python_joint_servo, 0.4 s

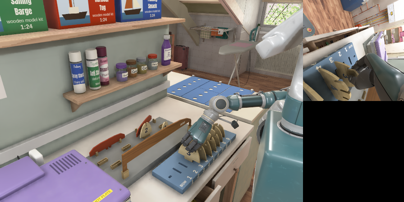R joints 113 108 -125 132 101 -51 -85, 352 -278 94, 47 -5 -88, -2 100 -7, 1, tips 16 39 124, 21 57 126, 4 53 124, -13 49 121, -28 60 109. Torso joints 739. Base. Camera 146 503 686, 41 -81 -42, -89 -45 0
arm.servo_j([1.973, 1.887, -2.181, 2.307, 1.771, -0.882, -1.489])
arm.gripper.move(0.001)
arm.move_thumb(0.016, 0.039, 0.124)
arm.move_index(0.021, 0.057, 0.126)
arm.move_middle(0.004, 0.053, 0.124)
arm.move_ring(-0.013, 0.049, 0.121)
arm.move_little(-0.028, 0.060, 0.109)
torso.move(0.739)
base.move(0.000, 0.000, 0.000)

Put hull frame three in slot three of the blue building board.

arm.servo_j([1.952, 1.878, -2.195, 2.295, 1.769, -0.850, -1.509])
arm.gripper.move(0.000)
arm.move_thumb(0.017, 0.060, 0.115)
arm.move_index(0.021, 0.045, 0.122)
arm.move_middle(0.004, 0.049, 0.122)
arm.move_ring(-0.012, 0.046, 0.120)
arm.move_little(-0.027, 0.060, 0.109)
